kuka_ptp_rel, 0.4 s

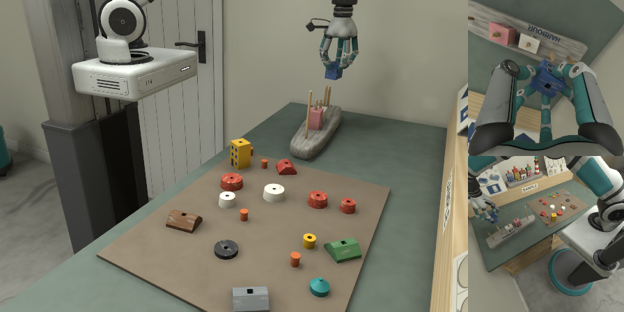R joints -41 46 67 0 67 -15, 565 442 1041, 0 0 -100, 56 83 0, 46, tips 0 -32 146, 29 -9 146, 20 27 146, -16 22 146, -25 -8 146. Torso joints 730. Base. Camera 741 -794 1292, -36 82 -44, 91 41 1

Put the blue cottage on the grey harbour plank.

PTP_REL {A1 -4.68, A2 8.41, A3 -11.28, A4 0.09, A5 3.18, A6 -7.11}
GRIP(30.8)
